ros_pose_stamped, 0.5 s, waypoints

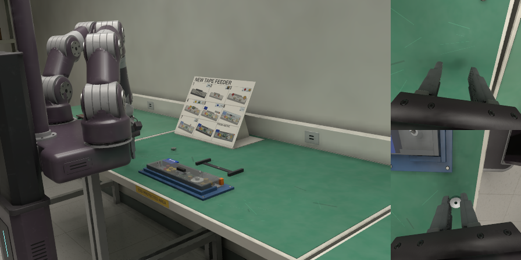R 293 145 56, 0 1 -100, -98 -22 0, 20. L 412 402 68, -1 0 -100, 18 98 0, 50. Base. Camera -441 -1244 527, 59 77 -24, 78 -62 -6
right_pose: {position: {x: 0.2935, y: 0.1454, z: 0.0564}, orientation: {x: -0.780, y: 0.626, z: 0.001, w: 0.003}}
right_gripper: {position: 0.0203}
left_pose: {position: {x: 0.4121, y: 0.4022, z: 0.0677}, orientation: {x: -0.088, y: -0.996, z: 0.002, w: 0.002}}
left_gripper: {position: 0.0501}
base: {forward: 0.0000, left: 0.0000, turn_left: 0.000}

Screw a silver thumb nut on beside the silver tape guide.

right_pose: {position: {x: 0.3543, y: -0.0330, z: 0.0748}, orientation: {x: -0.925, y: 0.380, z: 0.001, w: 0.000}}
right_gripper: {position: 0.0000}
left_pose: {position: {x: 0.4122, y: 0.4017, z: 0.0679}, orientation: {x: -0.088, y: -0.996, z: 0.002, w: 0.002}}
base: {forward: 0.0001, left: 0.0001, turn_left: 0.000}
